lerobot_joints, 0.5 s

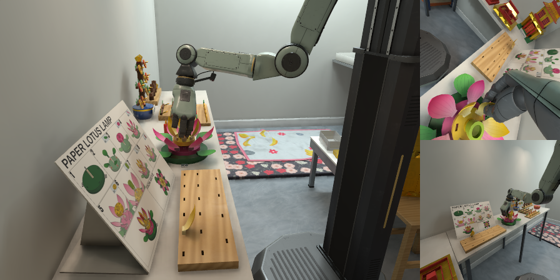R joints 26 13 84 21 -94 -111, 528 -167 115, 14 -33 -93, 14 94 -31, 0, tips 19 48 148, 31 63 150, 8 64 149, -14 52 67. Torso joints 784. Base. Camera 638 878 517, -18 -91 -38, -98 19 0
{"j1.pos": 26.5, "j2.pos": 12.6, "j3.pos": 83.9, "j4.pos": 20.9, "j5.pos": -94.0, "j6.pos": -111.3, "grip.pos": 0, "thumb_x.pos": 19.4, "thumb_y.pos": 47.9, "thumb_z.pos": 148.2, "index_x.pos": 30.8, "index_y.pos": 63.1, "index_z.pos": 149.8, "middle_x.pos": 8.3, "middle_y.pos": 64.2, "middle_z.pos": 149.5, "ring_x.pos": -13.7, "ring_y.pos": 52.2, "ring_z.pos": 67.5, "t1.pos": 783.8, "forward.pos": 0.0, "left.pos": 0.0, "turn_left.pos": 0.0}

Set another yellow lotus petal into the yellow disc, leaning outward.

{"j1.pos": 26.5, "j2.pos": 12.7, "j3.pos": 82.5, "j4.pos": 20.9, "j5.pos": -92.8, "j6.pos": -111.8, "grip.pos": 1, "thumb_x.pos": 19.6, "thumb_y.pos": 45.4, "thumb_z.pos": 148.6, "index_x.pos": 31.0, "index_y.pos": 65.7, "index_z.pos": 150.0, "middle_x.pos": 8.4, "middle_y.pos": 66.7, "middle_z.pos": 149.7, "ring_x.pos": -13.7, "ring_y.pos": 52.3, "ring_z.pos": 67.5, "t1.pos": 783.8, "forward.pos": 0.0, "left.pos": 0.0, "turn_left.pos": 0.0}
